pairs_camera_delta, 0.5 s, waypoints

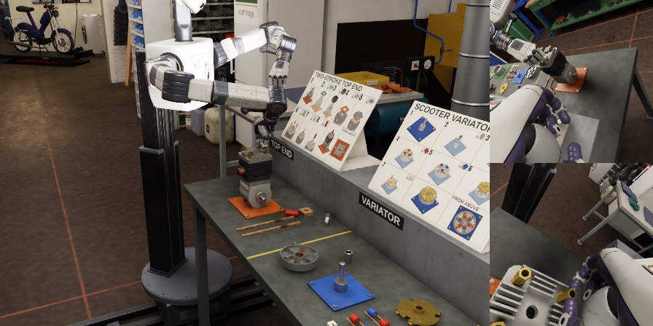R 60 -58 1717, 1 93 36, -29 -35 89, 1, tips 18 35 105, 18 58 108, 6 44 65, -9 41 58, -21 40 53. L 129 -297 2038, 0 93 36, 36 -34 87, 15, tips 17 -26 106, 17 -68 107, 7 -43 74, -10 -40 66, -22 -40 59. Base. Camera 787, -1 -93 -36

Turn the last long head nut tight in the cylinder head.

R: position x=-2 y=+2 z=-3 rotation rx=+0.4 ry=+59.9 rz=+23.1 grip=-1 thumb thumb_x=+1 thumb_y=+6 thumb_z=-3 index index_x=+2 index_y=-9 index_z=-5 middle middle_x=+0 middle_y=+1 middle_z=-2 ring ring_x=-1 ring_y=+1 ring_z=-1 little little_x=+0 little_y=+1 little_z=-2 | L: position x=-1 y=+0 z=+0 rotation rx=+0.1 ry=+0.0 rz=+0.0 grip=-1 thumb thumb_x=+0 thumb_y=+0 thumb_z=+0 index index_x=+0 index_y=+0 index_z=+0 middle middle_x=+0 middle_y=+0 middle_z=+0 ring ring_x=+0 ring_y=+0 ring_z=+0 little little_x=+0 little_y=+0 little_z=+0 | base forward=+0 left=+0 turn_left=+0.0
